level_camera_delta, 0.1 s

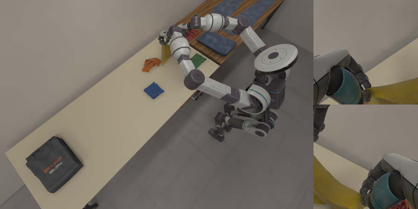R 253 1130 1274, -2 100 2, -64 -3 77, 0, tips 22 52 151, 30 67 153, 6 69 153. L 94 1112 1164, -2 100 2, 70 3 -71, 0, tips 21 -50 151, 29 -71 154, 6 -70 153. Base. Camera 2178, 2 90 43, 100 -2 0

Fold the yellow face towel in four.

R508484527500487501501t501504498i499497499m500499500 L510492512500498501499t501494498i500505498m500500500 B500500500
